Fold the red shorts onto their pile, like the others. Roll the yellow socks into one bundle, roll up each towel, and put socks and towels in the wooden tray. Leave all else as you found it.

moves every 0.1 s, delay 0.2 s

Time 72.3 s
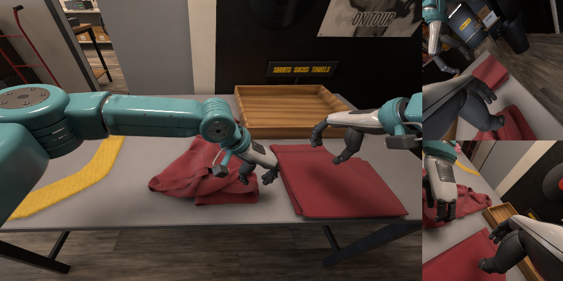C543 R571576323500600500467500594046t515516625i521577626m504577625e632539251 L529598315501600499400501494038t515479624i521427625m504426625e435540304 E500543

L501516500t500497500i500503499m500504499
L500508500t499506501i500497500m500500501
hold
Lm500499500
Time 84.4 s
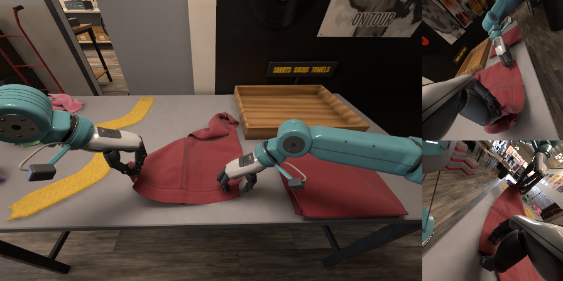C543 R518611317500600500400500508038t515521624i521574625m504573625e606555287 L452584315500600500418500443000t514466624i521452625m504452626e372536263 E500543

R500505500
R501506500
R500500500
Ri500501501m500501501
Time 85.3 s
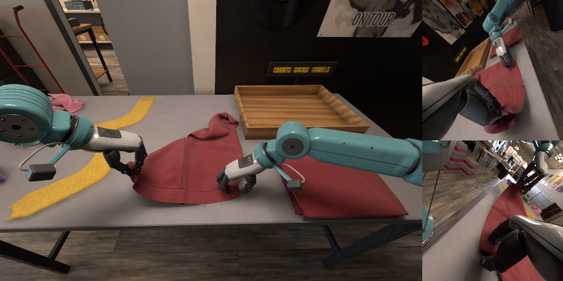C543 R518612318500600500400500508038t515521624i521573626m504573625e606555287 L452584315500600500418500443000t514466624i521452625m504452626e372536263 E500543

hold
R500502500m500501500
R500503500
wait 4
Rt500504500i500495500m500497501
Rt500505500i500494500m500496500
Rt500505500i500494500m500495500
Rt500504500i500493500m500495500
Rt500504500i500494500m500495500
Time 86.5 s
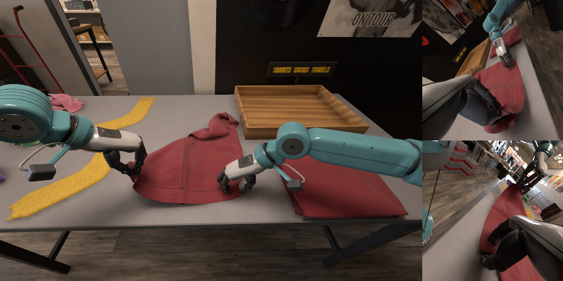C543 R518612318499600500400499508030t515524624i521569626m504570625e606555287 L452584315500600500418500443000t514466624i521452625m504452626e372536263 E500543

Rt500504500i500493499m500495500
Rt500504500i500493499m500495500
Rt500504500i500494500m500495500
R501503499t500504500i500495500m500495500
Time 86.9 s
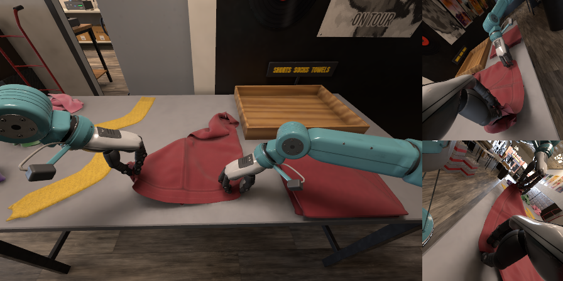C543 R518612318500600500400500508020t515529624i521562625m504564625e606555287 L452584315500600500418500443000t514466624i521452625m504452626e372536263 E500543

Rt500505500i500495500m500495500
Rt500505500i500494500m500495500
Rt500505500i500494500m500495500
Rt500506500i500493499m500495500
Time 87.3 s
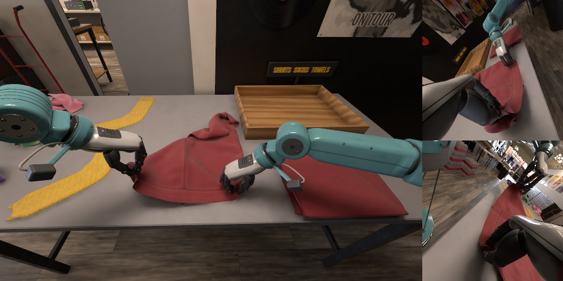C543 R518612318500600500400500508011t515532625i521557626m504559625e606555287 L452584315500600500418500443000t514466624i521452625m504452626e372536263 E500543

Rt500506500i500493499m500495500
Rt500507499i500496499m500495500
Rt500503499i499498499m500494500
R502503500t500508498i499495499m500498499
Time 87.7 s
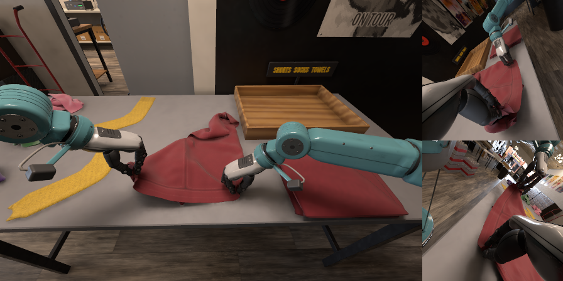C543 R518612318500600500400500508003t515535626i522552626m504554626e606555287 L452584315500600500418500443000t514466624i521452625m504452626e372536263 E500543

Rt502522493i498488495m501495497
Rt504533486i498481491m501492494
Rt505538482i497475488m501489494
hold
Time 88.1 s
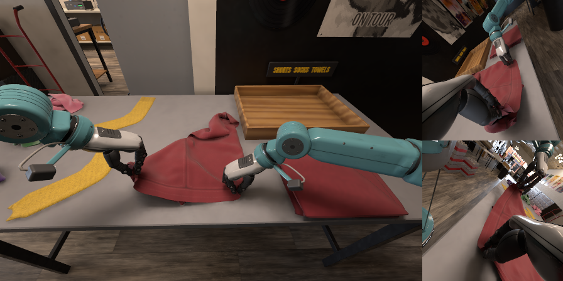C543 R518612318500600500400500508001t515536626i521551626m504552626e606555287 L452584315500600500418500443000t514466624i521452625m504452626e372536263 E500543

Rm500489494
Rm500489494
hold
hold
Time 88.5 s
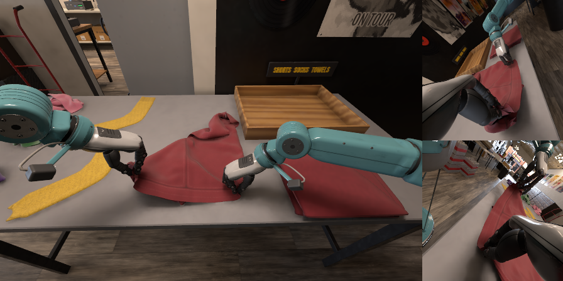C543 R518612318500600500400500508000t515536626i522550626m504552625e606555287 L452584315500600500418500443000t514466624i521452625m504452626e372536263 E500543

hold
R501497499 L499498501
R501491499 L497496501
R501482501 L495493502
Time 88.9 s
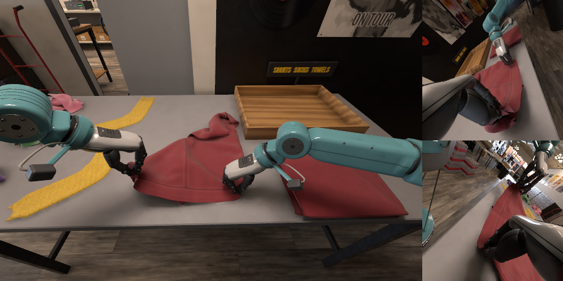C543 R518611318500600500400500508000t515536626i522550626m506552625e606555287 L452584315500600500418500443000t514466624i521452625m504452626e372536263 E500543

R502474501 L495491503
R502472501 L495491503
R502472502 L494491503500501500500
R502473502500502501500 L494491504500502500500
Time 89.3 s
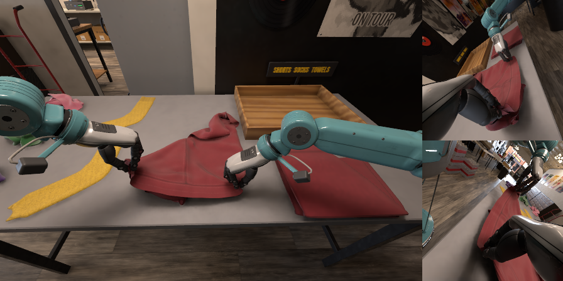C543 R519601318500600500400500508000t515536626i522550626m506552625e607551287 L450581316500600500418500443000t514466624i521452625m504452626e371535261 E500543

R502473503500503501500 L495491505501503499500
R502473503500505501500e504485498 L495491505501504499500
R502473504501506502500e503484498 L494491505500506498500
R503473504501507502500 L495491505501507498500
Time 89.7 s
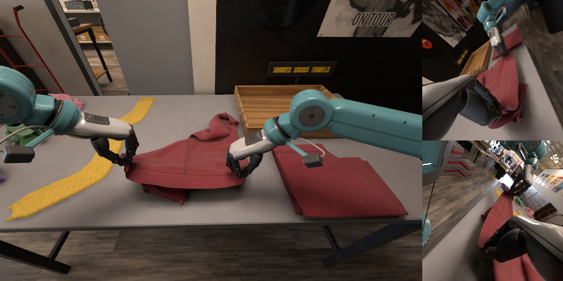C543 R519590319499600500401499512000t515536626i522550626m506552625e608545286 L447577318501600501415501447000t514465624i521452625m504451626e371535261 E500543

R503473505500508503500 L496491506501508498500
R503473506500510503500 L496491507501509497500
R503474506501510503500 L495491506502509497500
R503479505501508503500 L496493505502508498500
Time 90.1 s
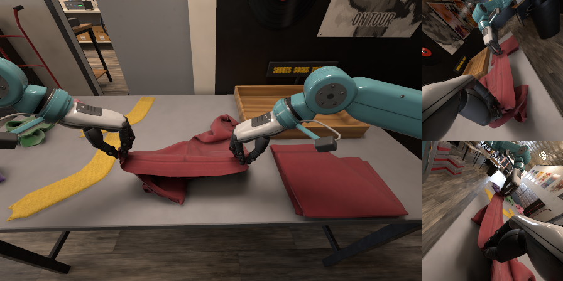C543 R520579321495600501403495523000t515537626i522550626m506552625e610541285 L446573321504600501410504456000t514465624i521452625m504451626e371535261 E500543

R502485503500506502500 L498495504501506498500
R501492502500504501500 L499497502500504499500
L499499501
hold
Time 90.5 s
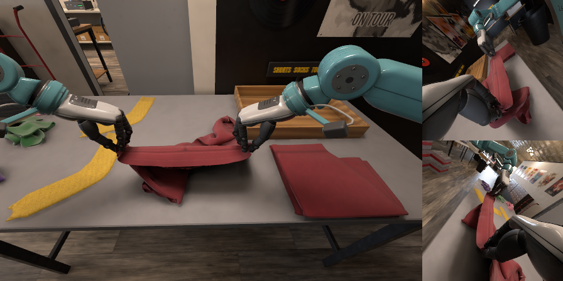C543 R521571323492600503406492533000t515537625i522550626m506552625e611538284 L445571323508600503406509466000t514465624i521452625m504451626e372535262 E500543

hold
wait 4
R500495503498502501500 L499496502498498499500
R500490506496504503500 L499491505496496497500
R500485509494506506500 L498485509494493494500
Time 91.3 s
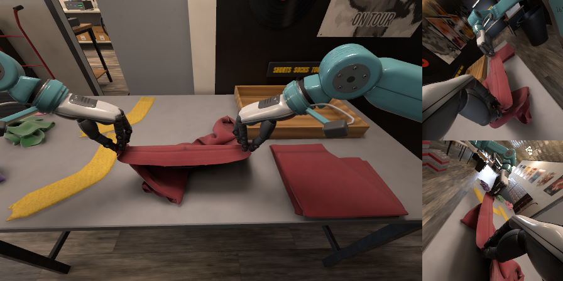C543 R521571323492600503406491534000t515537625i522550626m506552626e611538284 L445571323508600503406508467000t514465624i521452625m504451626e372535262 E500543

R501482511492508508500 L497481512492492492500
R501479512492509508500 L497479513491492492500
R501478513492508509500 L498478512492492492500t505466485
R501476512492508509500e499494500 L497476512492491491500e502493504
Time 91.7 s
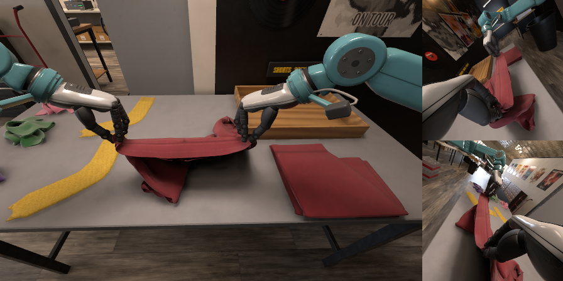C543 R521564327482598493411487544000t514537625i522550626m506552626e611537284 L444564327518598493411513456000t514465624i521452625m504451626e373534265 E500543

R501475511492509509500 L497475511492491491500e503491503
R500474511492509510500 L498474511492492491500i497521489
R501474511492508510500 L498474511493492490500
R501473511493508510500 L497473511493492489500i497522489
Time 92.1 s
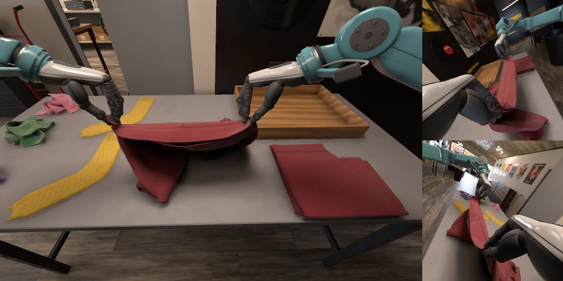C543 R520555331470594486419482555000t514537625i522550625m506552626e610535284 L444555331530594486419518445000t514465624i521451625m504451626e375532266 E500543

R501471510494508510500 L497472510493492489500
R501470509494508511500 L498470509494492489500t505466484
R502470509494508512500 L498470508494492489500
R502469509495508512500 L498469508494492489500
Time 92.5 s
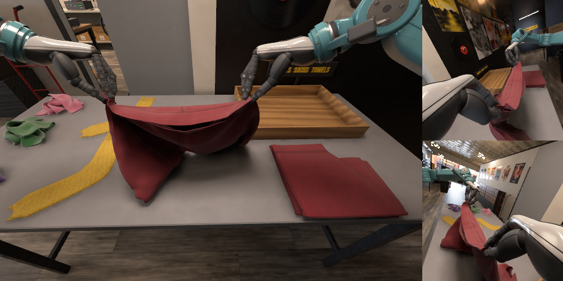C543 R520543335454587480429478567000t514537625i522550625m506552626e610534285 L443543335547586480429523433000t514465624i521452625m504451626e376531269 E500543

R502468508495508512500t506537482e501491498 L498468508495492489500
R502467507495507512500 L498467508495493488500
R502466507495507512500 L497466507495493488500e501492501
R502465507496507512500 L497465507496493488500e503492499
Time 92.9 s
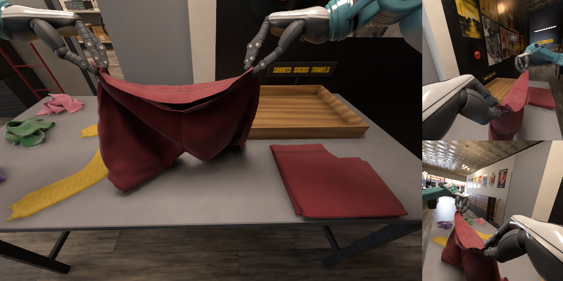C543 R520527340435573480444472578000t513537625i522549625m506552626e610531284 L443527340565574480444528422000t514464624i521452625m504452626e377528270 E500543

R502464506496507512500 L498464506496493488500e502495501
R502464505496507512500 L499464505496493488500e502498503
R502464505497507512500 L499465505497493488500
R502464505498507512500 L498465505497493488500
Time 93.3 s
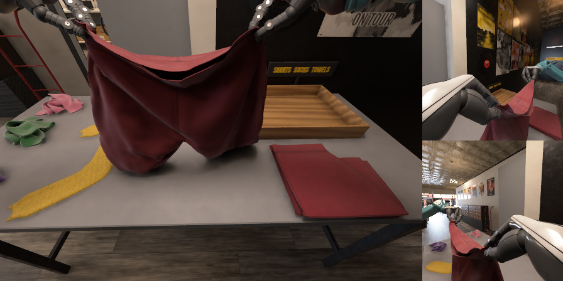C543 R520513342423561482456469584000t513537625i522549625m506552626e610529284 L442513342577561482456531416000t514464624i521452625m504452626e378526270 E500543

R502466505498506512500 L498465504498494488500e502499503
R502472503498505510500 L499471503498495490500
R502480502499504507500 L500480503499496493500
R501489501 L500489501500498496500
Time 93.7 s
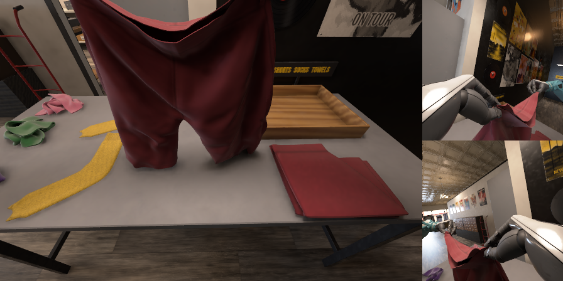C543 R521497345412546488470466589000t513537625i522549625m506552626e609526284 L442497344588546488470534411000t514464624i521452625m504452626e379525271 E500543

R501496500500501501500
hold
R500500500
hold
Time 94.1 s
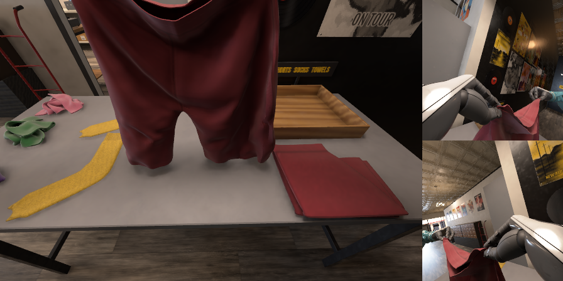C543 R521491345409540490475465591000t513537625i522549625m506552626e609524283 L442491345591539490475535410000t514464624i521452625m504452626e380524272 E500543

Rm499488494
hold
hold
Rt507537482
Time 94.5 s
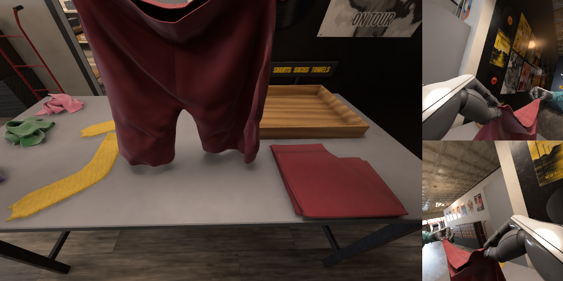C543 R521491345409540491476465591000t512537625i522549625m505552625e609524283 L442491345591539490475535410000t514464624i521452625m504452626e380524272 E500543

hold
Ri496477488
hold
hold
